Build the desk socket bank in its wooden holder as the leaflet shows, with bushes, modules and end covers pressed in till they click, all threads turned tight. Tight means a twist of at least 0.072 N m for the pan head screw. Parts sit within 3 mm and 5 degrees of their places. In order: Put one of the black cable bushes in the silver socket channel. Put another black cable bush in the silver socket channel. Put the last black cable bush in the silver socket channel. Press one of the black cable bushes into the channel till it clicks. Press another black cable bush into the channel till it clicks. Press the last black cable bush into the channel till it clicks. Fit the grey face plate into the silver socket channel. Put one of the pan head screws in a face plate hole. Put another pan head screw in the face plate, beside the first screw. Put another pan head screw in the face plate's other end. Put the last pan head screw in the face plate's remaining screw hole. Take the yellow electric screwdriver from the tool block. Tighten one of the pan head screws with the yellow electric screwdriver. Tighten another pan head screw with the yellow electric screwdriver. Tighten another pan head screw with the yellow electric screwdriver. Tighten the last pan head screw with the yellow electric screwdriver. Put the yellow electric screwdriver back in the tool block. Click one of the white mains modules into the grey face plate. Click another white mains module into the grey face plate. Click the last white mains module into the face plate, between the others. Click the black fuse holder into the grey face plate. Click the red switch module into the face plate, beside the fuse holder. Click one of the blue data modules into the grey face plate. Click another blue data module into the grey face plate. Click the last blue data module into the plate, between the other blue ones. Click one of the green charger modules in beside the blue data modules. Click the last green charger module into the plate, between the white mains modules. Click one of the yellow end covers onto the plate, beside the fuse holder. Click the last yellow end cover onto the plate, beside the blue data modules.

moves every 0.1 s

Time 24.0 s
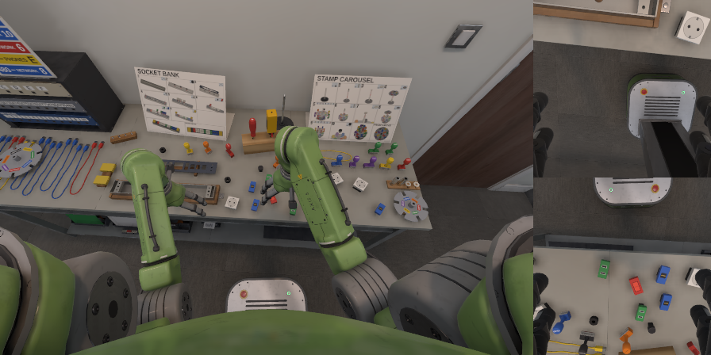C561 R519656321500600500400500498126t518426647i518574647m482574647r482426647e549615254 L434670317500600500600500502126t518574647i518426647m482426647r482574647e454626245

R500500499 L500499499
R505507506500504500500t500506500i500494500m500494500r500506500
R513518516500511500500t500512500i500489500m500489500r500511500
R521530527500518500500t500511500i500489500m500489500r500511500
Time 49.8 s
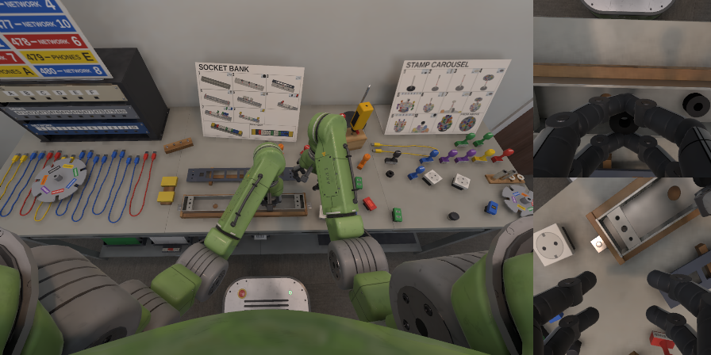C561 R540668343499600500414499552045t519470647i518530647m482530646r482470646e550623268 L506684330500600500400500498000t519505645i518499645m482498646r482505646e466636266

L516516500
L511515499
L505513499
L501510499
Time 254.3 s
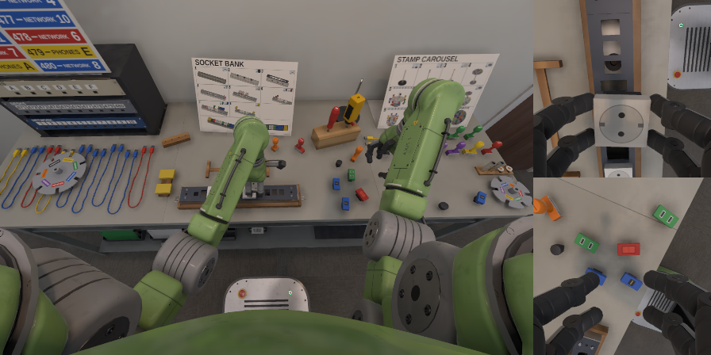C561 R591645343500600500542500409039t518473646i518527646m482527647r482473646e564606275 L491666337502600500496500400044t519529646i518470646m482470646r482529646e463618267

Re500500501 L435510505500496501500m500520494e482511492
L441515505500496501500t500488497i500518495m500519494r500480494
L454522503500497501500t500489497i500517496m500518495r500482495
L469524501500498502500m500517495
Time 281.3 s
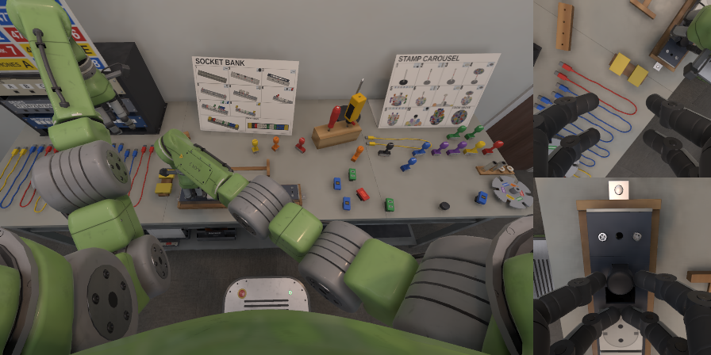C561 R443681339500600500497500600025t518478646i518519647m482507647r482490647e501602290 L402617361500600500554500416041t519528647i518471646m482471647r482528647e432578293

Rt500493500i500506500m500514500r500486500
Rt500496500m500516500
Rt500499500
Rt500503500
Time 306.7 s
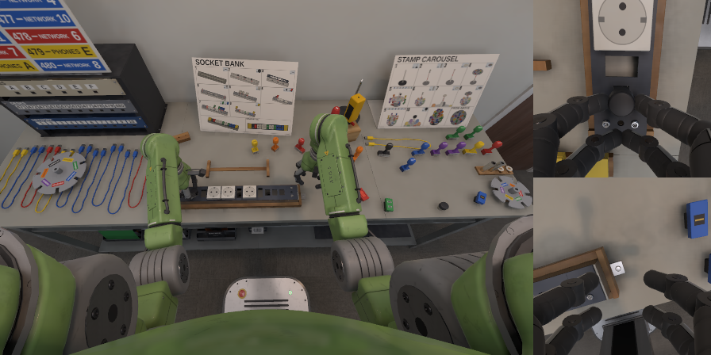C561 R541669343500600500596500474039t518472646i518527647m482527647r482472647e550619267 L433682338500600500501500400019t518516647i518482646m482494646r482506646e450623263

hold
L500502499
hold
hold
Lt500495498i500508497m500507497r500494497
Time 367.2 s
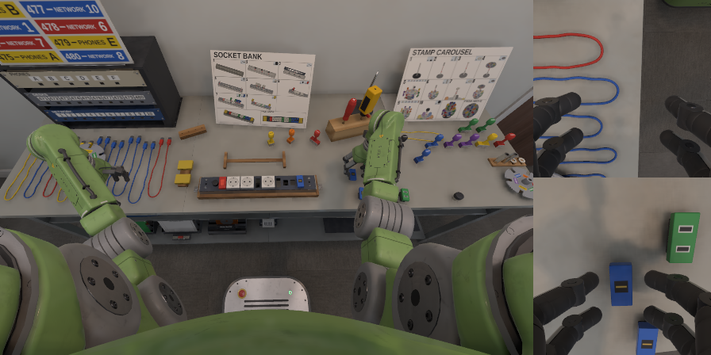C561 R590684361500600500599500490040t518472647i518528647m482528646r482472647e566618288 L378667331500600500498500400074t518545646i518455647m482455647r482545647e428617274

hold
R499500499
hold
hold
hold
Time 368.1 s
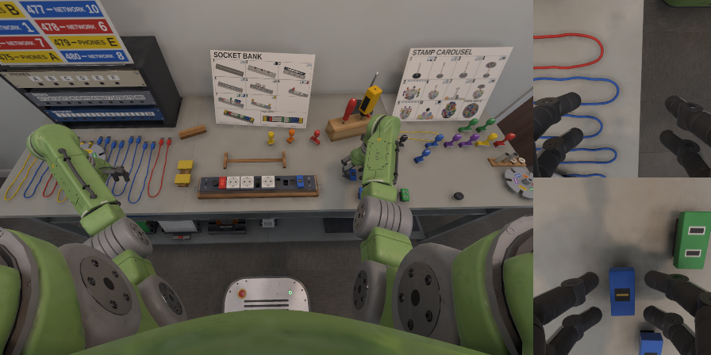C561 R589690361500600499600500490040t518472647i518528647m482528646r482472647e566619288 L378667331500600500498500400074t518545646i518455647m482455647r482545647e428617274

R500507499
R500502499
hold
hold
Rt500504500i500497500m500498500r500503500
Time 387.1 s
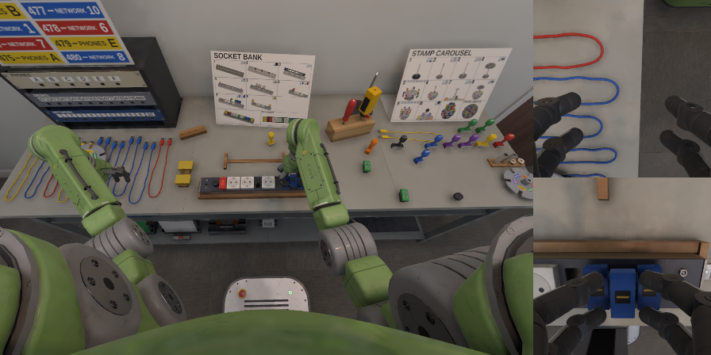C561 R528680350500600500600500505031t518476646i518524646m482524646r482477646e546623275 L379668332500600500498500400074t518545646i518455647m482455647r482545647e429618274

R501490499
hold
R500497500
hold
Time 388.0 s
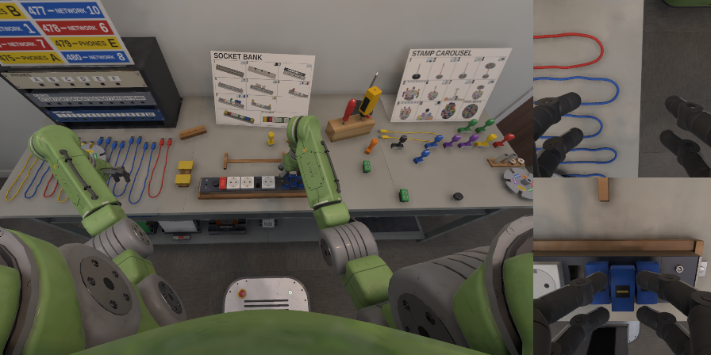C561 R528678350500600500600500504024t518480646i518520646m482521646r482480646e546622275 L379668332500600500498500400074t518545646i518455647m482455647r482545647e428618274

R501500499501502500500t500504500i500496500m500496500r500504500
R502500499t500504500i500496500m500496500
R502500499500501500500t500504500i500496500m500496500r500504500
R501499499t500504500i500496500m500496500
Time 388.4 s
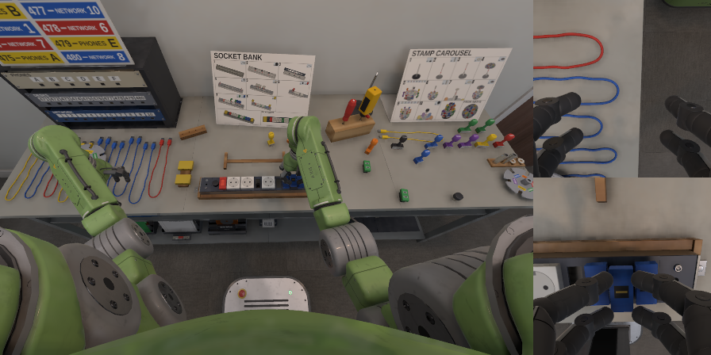C561 R528678350500600500600500502014t518486646i518516646m482516646r482484646e546622275 L379668332500600500498500400074t518545646i518455647m482455647r482545647e429618274

R501501499t500504500i500496500m500496500r500504500
R501505499t500504500i500496500m500496500r500504500
R501510499t500504500i500496500m500496500
R500513499t500499500i500496500m500496500r500504500
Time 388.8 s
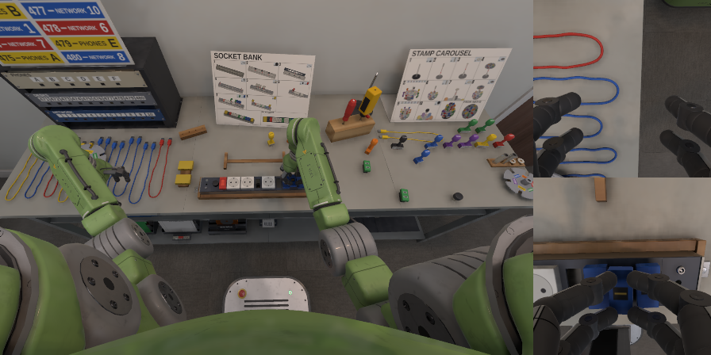C561 R528680350500600500600500502008t518489647i518512647m482512646r482488646e546623275 L379668332500600500498500400074t518545646i518455647m482455647r482545647e429618274

R501516498i500501500m500496500
R501517498m500495500r500504501
R501519499
R501516499m500498499r500503501
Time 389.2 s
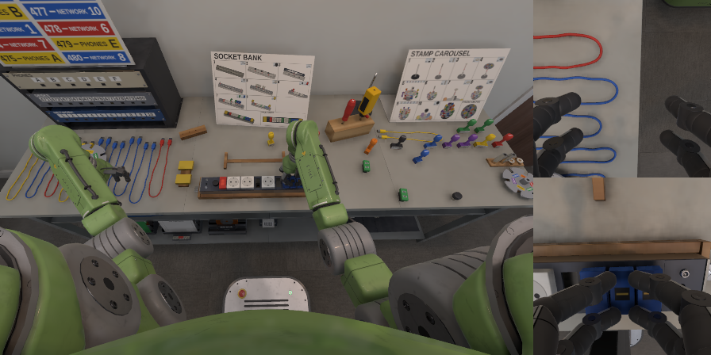C560 R528682352500600500600500502010t518488646i518514647m482514647r482491646e546624277 L379668333500600500498500400074t518545646i518455647m482455647r482545647e428618276

Rr500503501
Rm500498499r500503501
R502516498i500500501m500499500
Ri500500501m500499500
Rt500496501i500499500m500499500r500493501
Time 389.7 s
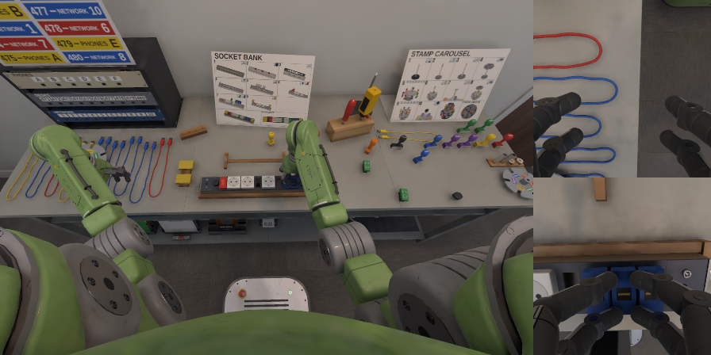C560 R528682352500600501600500502011t518489646i518515647m482515647r482493645e546624277 L379668332500600500498500400074t518545646i518455647m482455647r482545647e429618275

R503508498t500489501i500506500m500505500r500484501
R503496498t500481500i500513500m500513500r500476501
R505481498t500478501i500519501m500518501r500473502
R510468498t500485501m500516501r500484501
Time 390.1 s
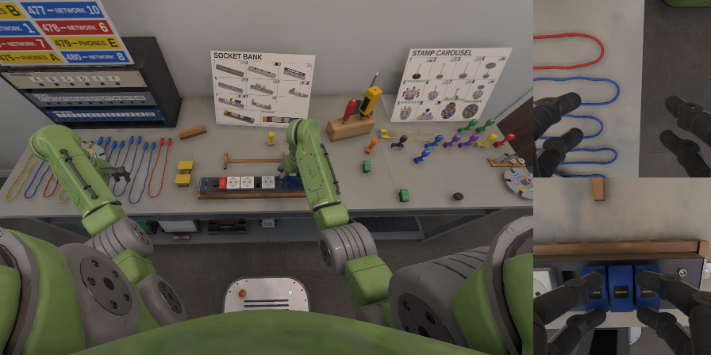C561 R529679350500600500600500502037t518472646i518525646m482525646r482472646e546623274 L379668332500600500498500400074t518545646i518455647m482455647r482545647e428618273

R527468495501502500500t500499500i500504500m500504500r500498500
R548477492500503500500t500505500i500498500m500498500r500505500
R561487492499503500500
R565492493499503500500
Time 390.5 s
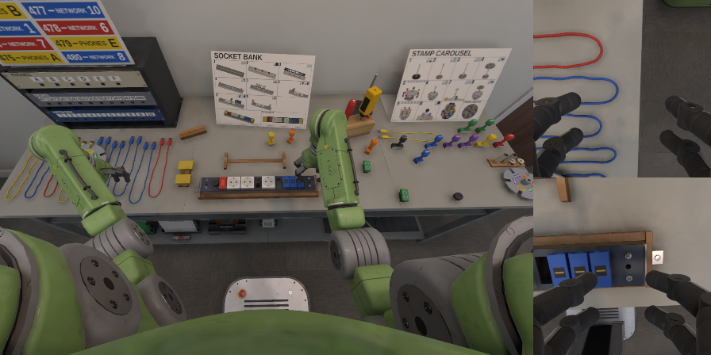C561 R545669348500600501600500499041t518472646i518528646m482528647r482471646e551619272 L379668332500600500498500400074t518545646i518455647m482455647r482545647e429618274

R565495494500503500500
R565495493500503499500
R565497492499503499500
R565498492499504499500
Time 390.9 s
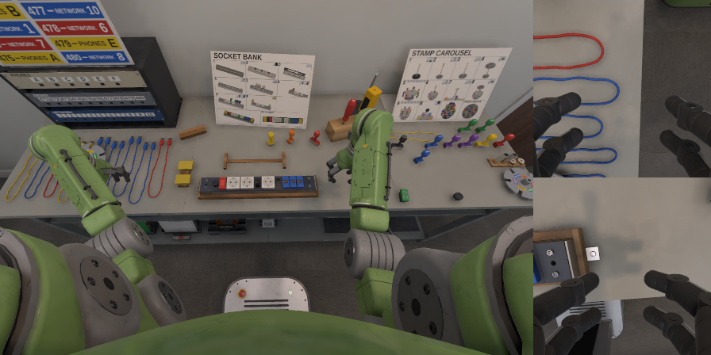C561 R572668345499600500600501495040t518473646i518528646m482528647r482472646e557617270 L378668332500600500498500400074t518545646i518455647m482455647r482545647e428618274

R565499493500504499500
R565501493500503499500
R565503493500503499500
R564504493500503499500
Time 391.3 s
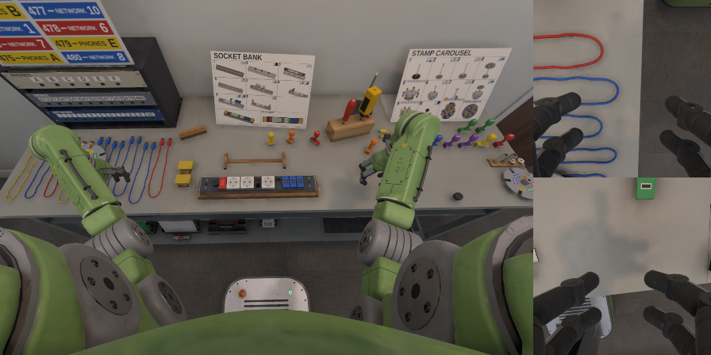C561 R598668343499600500599501490039t518473646i518528646m482528647r482472646e566616274 L378668332500600500498500400074t518545646i518455647m482455647r482545647e428618274

R564506492500503499500
R563508492500503499500
R559518493500503499500
R552528494501503499500
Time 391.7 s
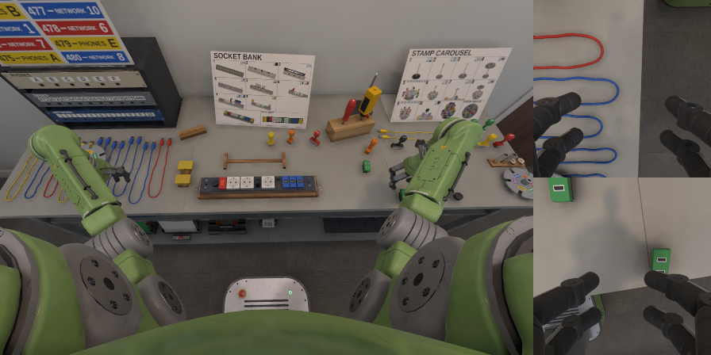C561 R623673340499600499599501485039t518473646i518528646m482528647r482472646e578614279 L378668332500600500498500400074t518545646i518455647m482455647r482545647e428618274

R538534495501503499500
R522534497
R509523499
hold
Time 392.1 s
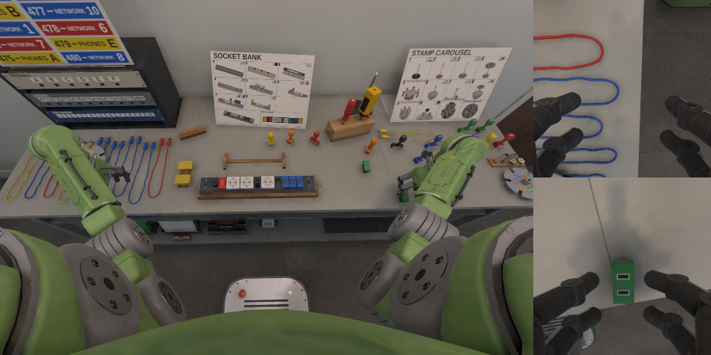C561 R634686339499600500599501483039t518473646i518528646m482528647r482472646e584616281 L378668331500600500498500400074t518545646i518455647m482455647r482545647e428618274

R500500499
R499499499500501499500
hold
R500500499
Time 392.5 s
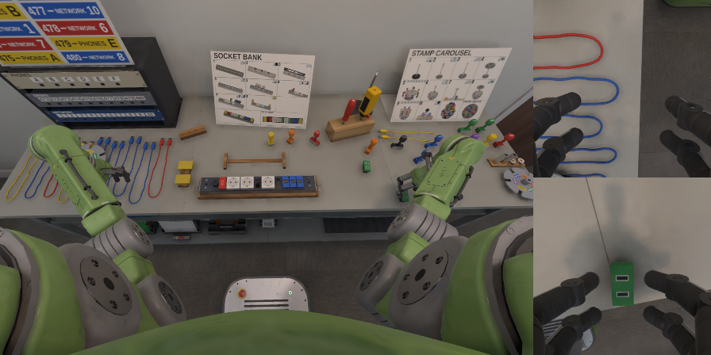C561 R634686339500600500598500482039t518473646i518528646m482528647r482472646e584617281 L378668332500600500498500400074t518545646i518455647m482455647r482545647e428618274

hold
R501505499
R501511500
R500514500
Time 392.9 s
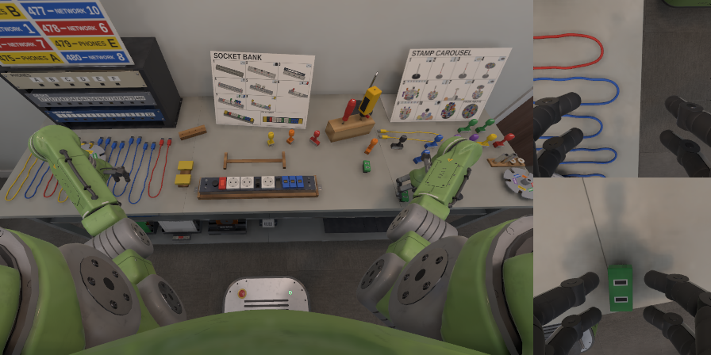C561 R635689339500600500598500482039t518473646i518528646m482528647r482472646e584617282 L378668332500600500498500400074t518545646i518455647m482455647r482545647e428618274

R500513500501500500500
R500509499
hold
hold
hold
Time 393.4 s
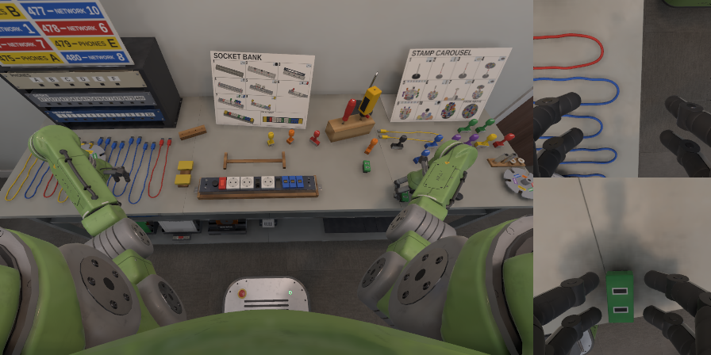C561 R635692339500600500598500482039t518473646i518528646m482528647r482472646e584618282 L378668332500600500498500400074t518545646i518455647m482455647r482545647e428618274

hold
R499499499
hold
R499499499
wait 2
Rt500501500i500499500m500498500r500501500
Rt500504500i500495500m500495500r500507500
Rt500504500m500495500r500510500
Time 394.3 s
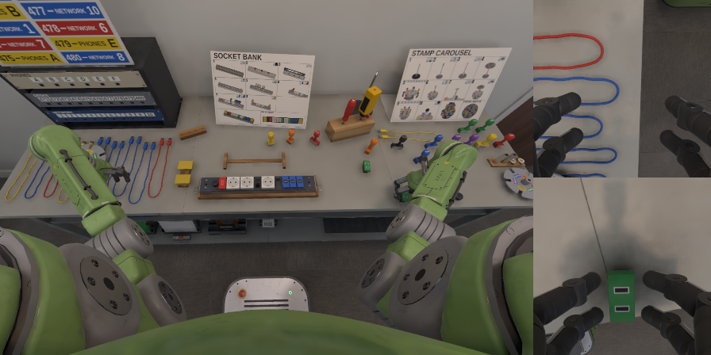C561 R635692339500600500598500482034t518475646i518525646m482525647r482476646e584619282 L378668332500600500498500400074t518545646i518455647m482455647r482545647e428618274

Rt500504500i500495500m500495500r500504500
Rt500504500i500495500m500495500r500504500
Rt500504500i500495500m500496500
Ri500495499m500495499r500505499
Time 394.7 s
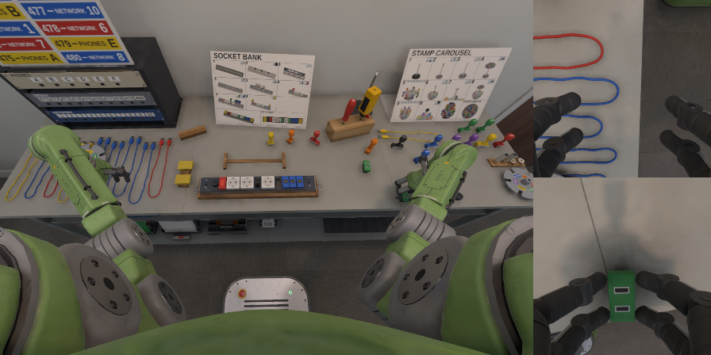C561 R635692339500600500598500482024t518480646i518519646m482520647r482481646e584619282 L378668332500600500498500400074t518545646i518455647m482455647r482545647e428618274

R499496499t500515494i500478491m500477491r500523491
R499481499t500525488i500465481m500464481r500536481
R499462499t500522490i500469484m500467483r500533483
R494447500500499500500t500520491i500472486m500470484r500530484
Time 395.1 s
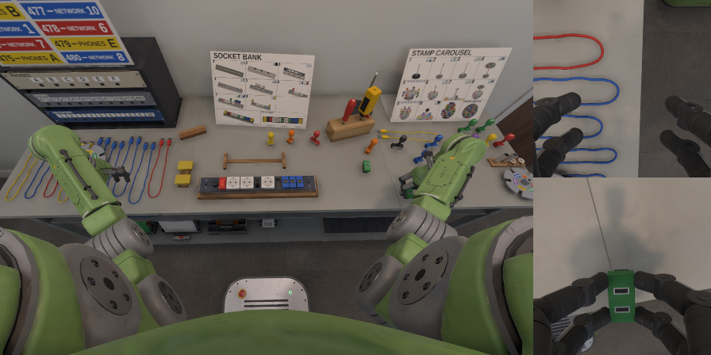C561 R634682339500600501598500482018t518483645i518516645m482517646r482483646e583617281 L378668331500600500498500400074t518545646i518455647m482455647r482545647e428618274

R483443500t500518492i500474487m500472486r500528486
R463456502499498500500t500517493i500476489m500474488r500526488
R445473504499497500500t500516493i500477489m500475488r500525488
R435486505499497501500i500477490
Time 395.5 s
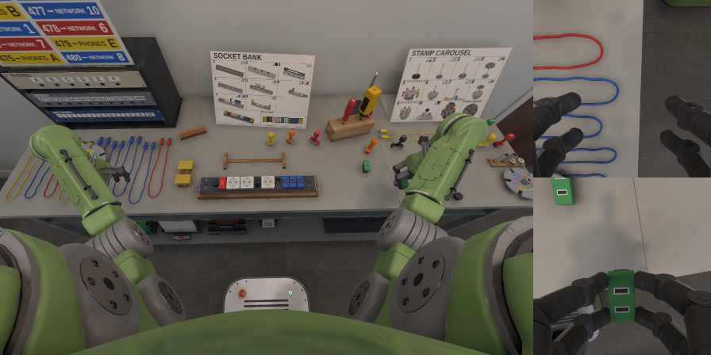C561 R617666341501600501599499486018t518482645i518516645m482517646r482483646e575613278 L378668332500600500498500400074t518545646i518455647m482455647r482545647e428618274

R432490506499497501500t500515494i500478490m500476489r500524489
R432494505499497501500
R432495505500497501500
R431497505500497501500
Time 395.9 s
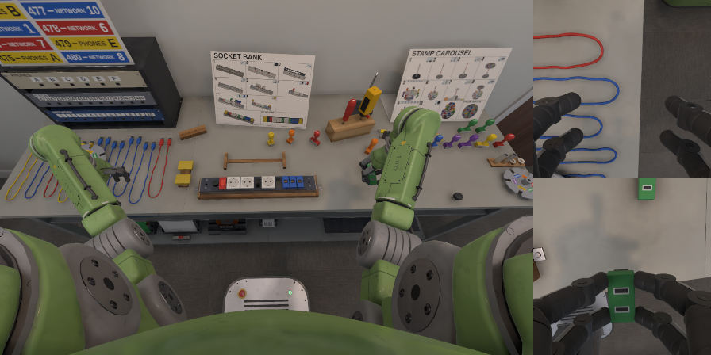C561 R590663343501600501599499490018t518482645i518516645m482517646r482483646e563615272 L378668332500600500498500400074t518545646i518455647m482455647r482545647e428618274

R431498505500497501500
R431499504499497501500
R432500505500497501500t500514494i500479491m500477489
R432502505500497501500
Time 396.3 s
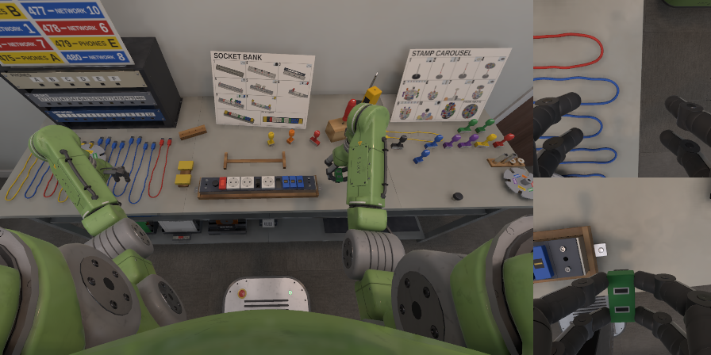C561 R561664346501600500600499494018t518482645i518516645m482517646r482483646e555616270 L379668332500600500498500400074t518545646i518455647m482455647r482545647e428618274

R432503505500497501500
R432505505500497502500
R432506505500497502500
R434510504500497501500
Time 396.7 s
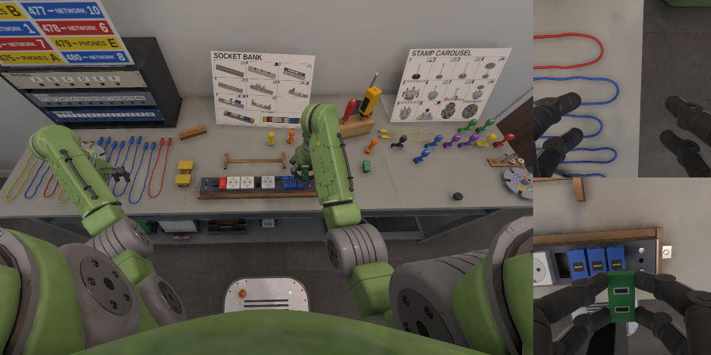C561 R533666348501600500600499498018t518482645i518516645m482517646r482483646e548618273 L379668332500600500498500400074t518545646i518455647m482455647r482545647e428618274

R438515504501497501500
R451521503501497501500
R467524501
R484520500
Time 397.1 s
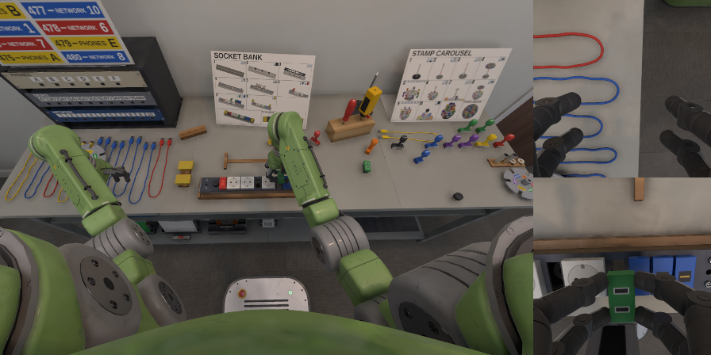C561 R516675349501600500600499502018t518482645i518516645m482517646r482483646e542621277 L379668331500600500498500400074t518545646i518455647m482455647r482545647e429618274

R495515499
R500510499
R501508499
hold
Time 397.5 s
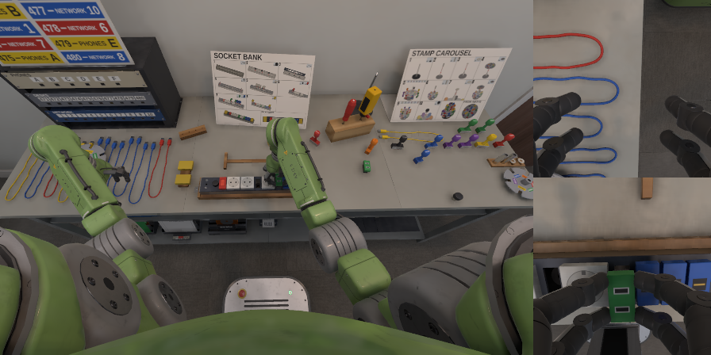C561 R515679349500600500600500502018t518482645i518516645m482517646r482483646e541623277 L379668332500600500498500400074t518545646i518455647m482455647r482545647e429618274

hold
hold
R500500499
hold
R501501499
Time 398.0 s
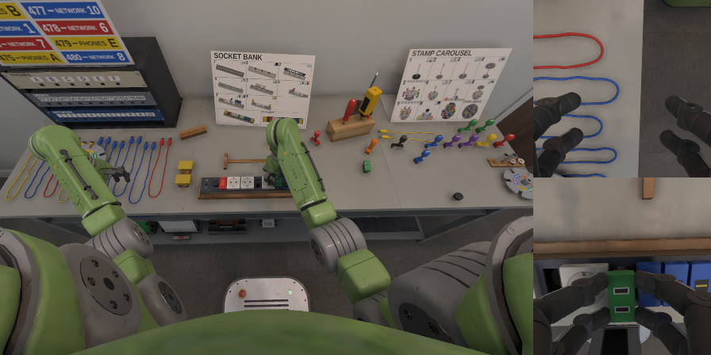C561 R515680349500600500600500502018t518482645i518516645m482517646r482483646e541623277 L379668332500600500498500400074t518545646i518455647m482455647r482545647e429618274

R502502500500501501500
R502505500
R501506500
R501504499
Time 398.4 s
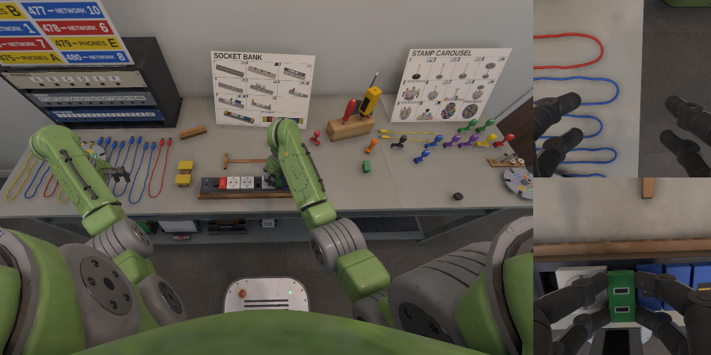C561 R515682350500600500600500501018t518482645i518517645m482517646r482483646e542624277 L379668332500600500498500400074t518545646i518455647m482455647r482545647e429618274

hold
Rt500515494i500478491m500476489
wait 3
Rt500508497i500489496m500487495r500513495
Rt500499500i500499500m500499500r500501500
Ri500501500m500501500r500499500
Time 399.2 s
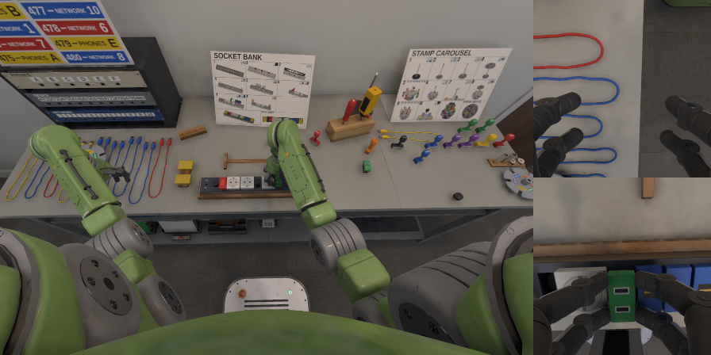C561 R515682349500600500600500501020t518482646i518518646m482518646r482482646e541624277 L379668332500600500498500400074t518545646i518455647m482455647r482545647e428618274

Rt500499500i500501500m500501500r500499500
Rt500498500i500502500m500501500r500498500
Rt500497500i500502500m500502500r500498500
Rm500502500r500498500
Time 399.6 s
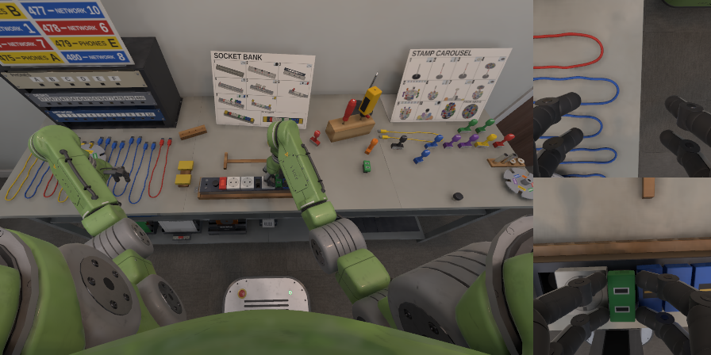C561 R515682349499600500600501501025t518479646i518520646m482520646r482480646e542624277 L379668332500600500498500400074t518545646i518455647m482455647r482545647e429618274

Rt500500499m500502500
Rt500501500m500502500
hold
Rm500501500
hold
R501497499
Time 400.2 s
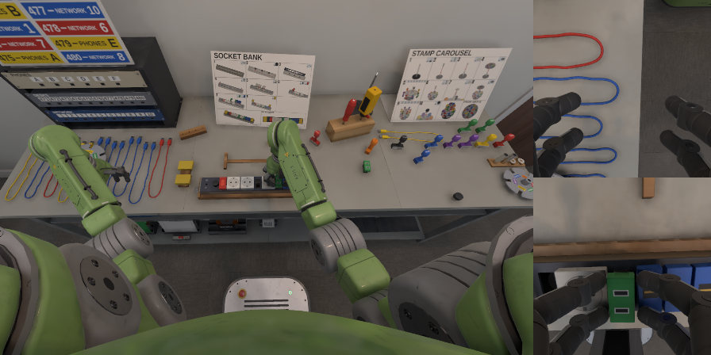C561 R515682349499600500600501501026t518479646i518521646m482522646r482479646e542624277 L379668332500600500498500400074t518545646i518455647m482455647r482545647e429618274

R501493499
R501490499t500499500i500502500m500501500r500498500
R501490499t500498500m500502500
R501492499i500502500r500498500
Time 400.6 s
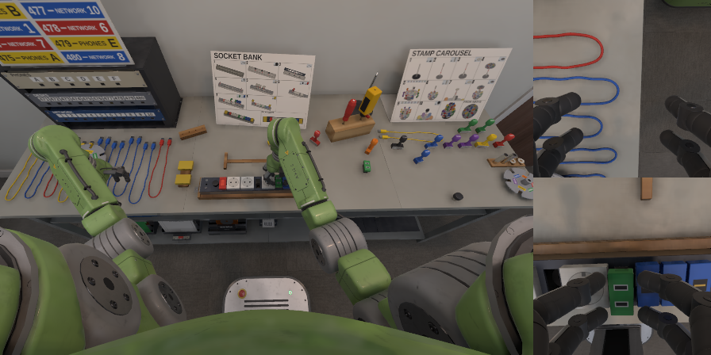C561 R515679349499600500600501501028t518478646i518522646m482523646r482478646e542623277 L379668332500600500498500400074t518545646i518455647m482455647r482545647e429618274

Rt500498501i500502501
hold
Rr500499500
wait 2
R501499499
R502499499
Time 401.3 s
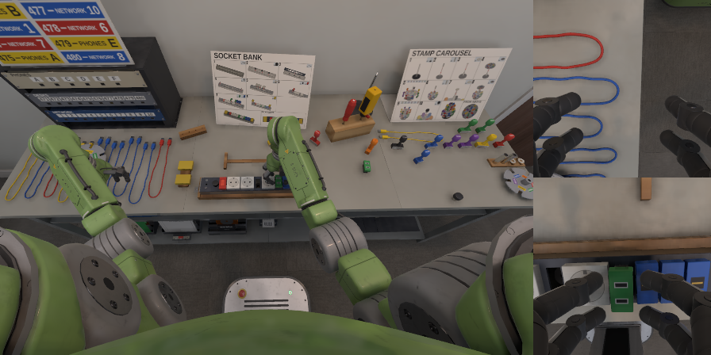C561 R515678349499600500600501501032t518476647i518524647m482524646r482476646e542623277 L379668332500600500498500400074t518545646i518455647m482455647r482545647e429618274

hold
hold
hold
Rt500505500i500494500m500496501r500504501
hold
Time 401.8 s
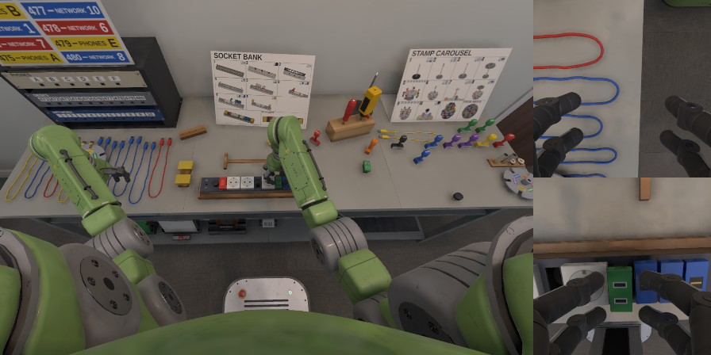C561 R515678349499600500600501501027t518479647i518521647m482522647r482478647e542623277 L379668332500600500498500400074t518545646i518455647m482455647r482545647e429618274

R501499499500499500500t500505500i500494500m500496500r500505500
Rt500505500i500494500m500494500r500506500
Rt500505500i500494500m500494500r500506500
R501499500t500505500i500494500m500495500r500506500
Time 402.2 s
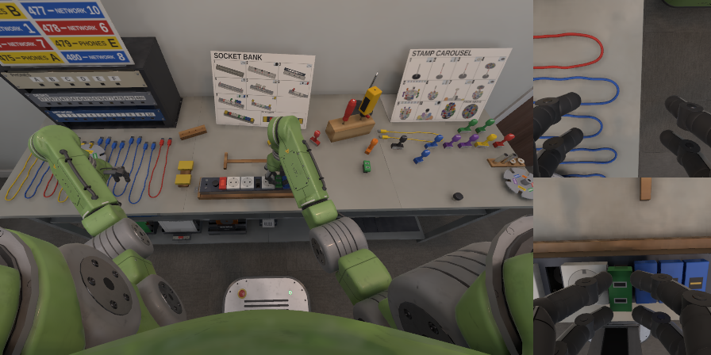C561 R515677349500600500600500502014t518485647i518514647m482516647r482484647e542623277 L379668332500600500498500400074t518545646i518455647m482455647r482545647e429618274

Rt500505500i500494500m500494500r500506500
R501501499t500505500i500494500m500494500r500506500
R501506499t500505500i500494500m500494500r500506500
R501511499t500505500i500494500m500494500r500506500
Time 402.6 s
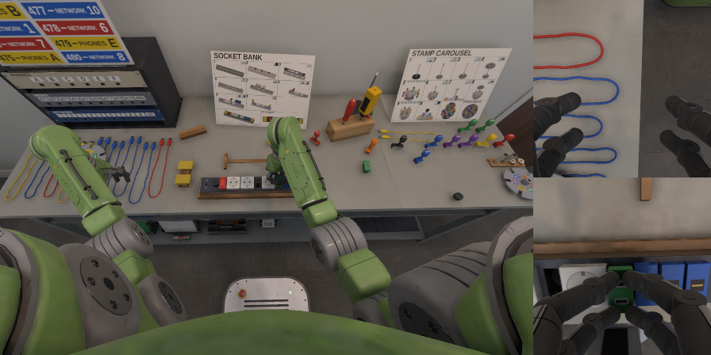C561 R515679350500600500600500502000t518491647i518507647m482509647r482491647e542623277 L379668332500600500498500400074t518545646i518455647m482455647r482545647e429618274

R501513499500499500500t500505500m500494500r500506500
R501515498t500505498i500491497m500492497r500508497
R501517498t500518491i500473485m500475486r500526486
R501520498t500513493i500481490m500482490r500519490
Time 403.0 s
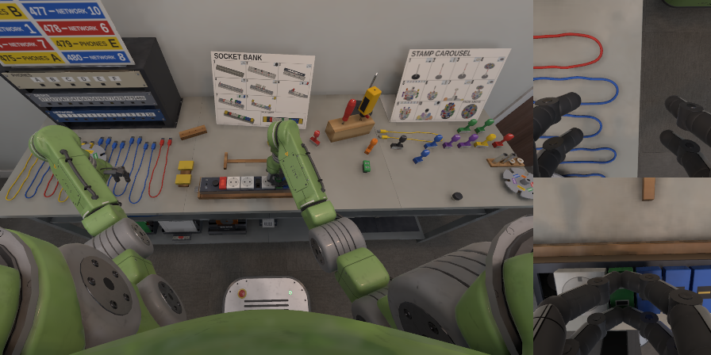C561 R515682351500600501600500502000t518494646i518505646m482505646r482495646e541624278 L379668332500600500498500400074t518545646i518455647m482455647r482545647e428618275

R501518498t500524486i500466477m500467478r500533478
Rt500535474i500453458m500454460r500546459
R502517498t500536472i500452455m500452457r500547456
Rm500453457
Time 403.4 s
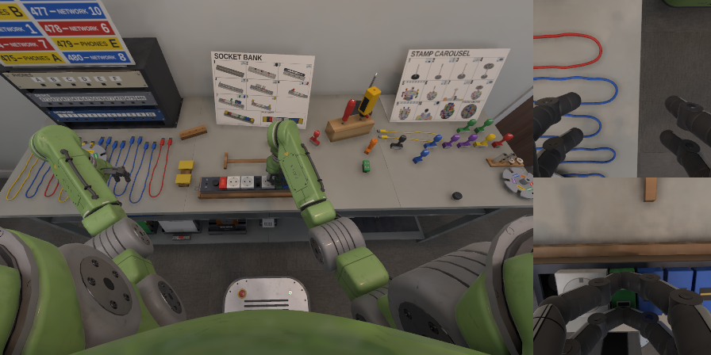C560 R515682352499600501600501502000t518496645i518504645m482505645r482496645e541624279 L379668332500600500498500400074t518545646i518455647m482455647r482545647e429618275

R503515497t501534474i500453457m500454459r500546459
R503506497t501523484i500464473m500465474r500534474
R503494498t501498497i500495494m500495495r500504495
R506479499t500479501i500520501m500519501r500480501
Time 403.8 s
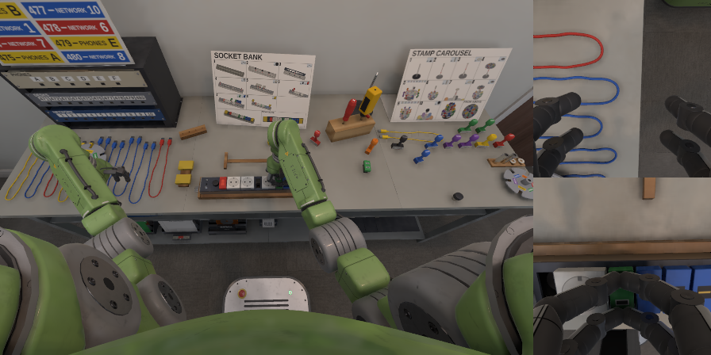C561 R515681350500600500600500502000t519492644i518504644m482506644r482494644e542624277 L379668332500600500498500400074t518545646i518455647m482455647r482545647e429618274

R513465502500501500500t500479502i500524502m500522502r500477502
R532469505500502500500i500521503
R550479509500503500500r500490501
R561488513500503500500
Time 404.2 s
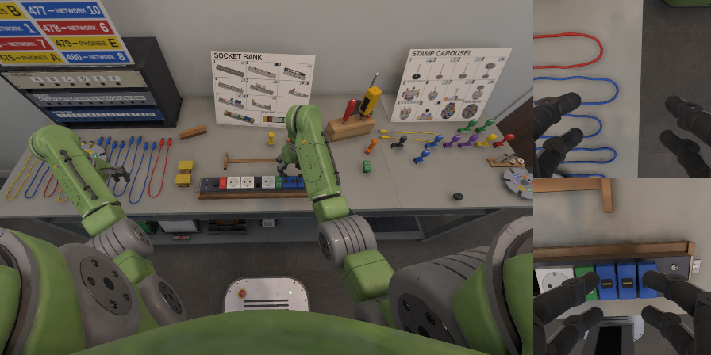C561 R530670353499600501600501499038t519473647i518527647m482526647r482473647e545620278 L379668332500600500498500400074t518545646i518455647m482455647r482545647e429618274

R563492515
R563495516499502499500
R563496515500503499500
R563497514500503499500
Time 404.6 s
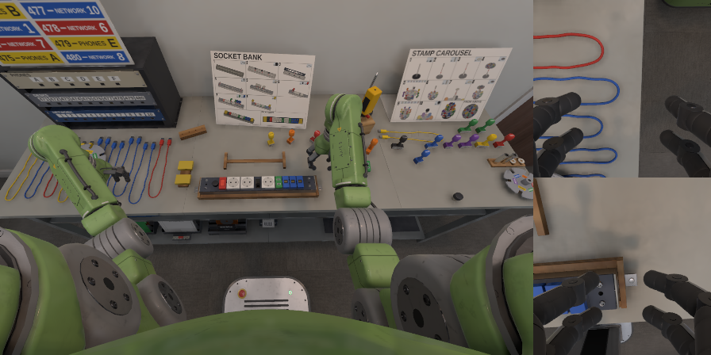C561 R556668359499600500600501496039t519473647i518527647m482527647r482472647e553617282 L379668331500600500498500400074t518545646i518455647m482455647r482545647e428618273

R562499514500503499500
R563501515501503499500
R563503515501503499500
R563505514501503499500
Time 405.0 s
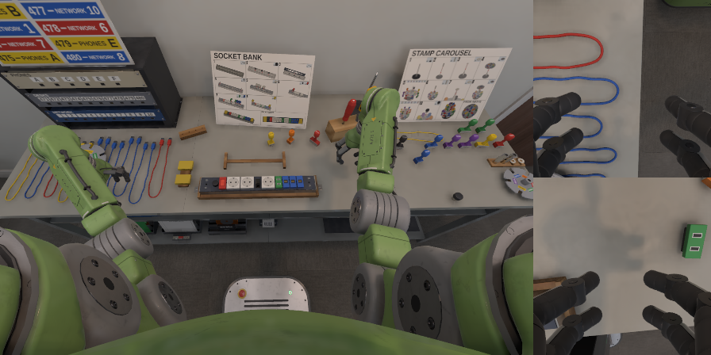C561 R582669366499600499600500492039t519473647i518527647m482527647r482472647e563614290 L378668332500600500498500400074t518545646i518455647m482455647r482545647e428618274

R561509514501503500500
R555520513501503500500
R547530511501502499500
R532535507501502499500
